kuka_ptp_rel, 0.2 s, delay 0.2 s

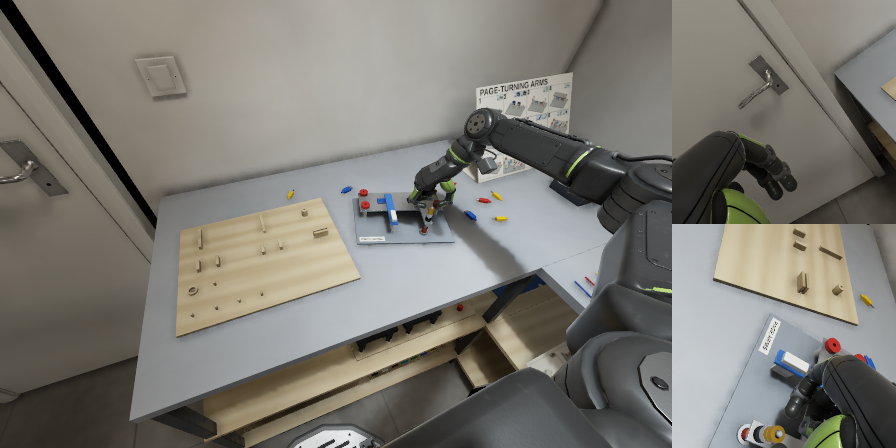R joints 82 69 -88 70 112 -73 -63, 477 -461 100, -13 -17 -98, 48 85 -21, 12, tips 18 27 107, 17 66 108, 6 43 74, -10 40 66, -21 39 59. L joints 124 84 -91 108 88 -85 25, 427 416 342, 0 -1 -100, -100 -1 0, 33, tips 15 -23 124, 24 -70 125, 6 -71 125, -10 -40 66, -21 -39 60. Torso joints 403. Base. Head -23 46. Camera 96 -32 573, 64 -27 -72, -39 -92 0

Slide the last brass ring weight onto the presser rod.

R: PTP_REL {A1 1.65, A2 5.11, A3 1.37, A4 9.90, A5 -0.99, A6 -1.23, A7 5.75}
L: GRIP(33.3)
